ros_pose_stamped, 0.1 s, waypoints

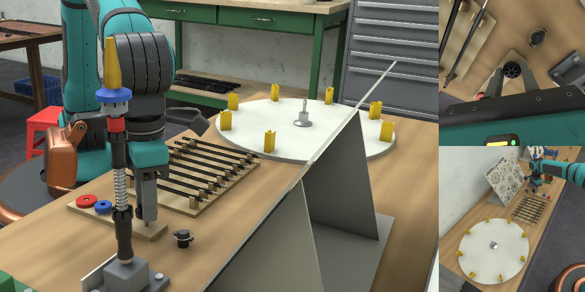R 828 -274 37, 0 0 -100, 93 -36 0, 35. Camera 1351 -613 403, -67 63 -39, 68 73 2
pose: {position: {x: 0.8278, y: -0.2738, z: 0.0373}, orientation: {x: -0.824, y: -0.567, z: 0.001, w: 0.002}}
gripper: {position: 0.0347}

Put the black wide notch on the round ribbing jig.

pose: {position: {x: 0.8217, y: -0.2454, z: 0.0918}, orientation: {x: -0.823, y: -0.568, z: 0.003, w: 0.001}}
gripper: {position: 0.0295}
